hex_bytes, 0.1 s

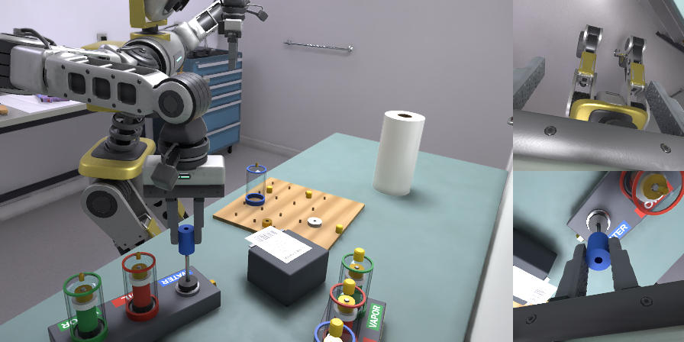R -91 339 537, 0 100 0, -99 0 -11, 23. L -61 188 1259, 0 100 0, 0 0 -100, 110. Base. Camera 476, 2 39 92, 100 -5 0

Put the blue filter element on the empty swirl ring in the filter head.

8017FD89C800800800D9C800800800800800800000800800800
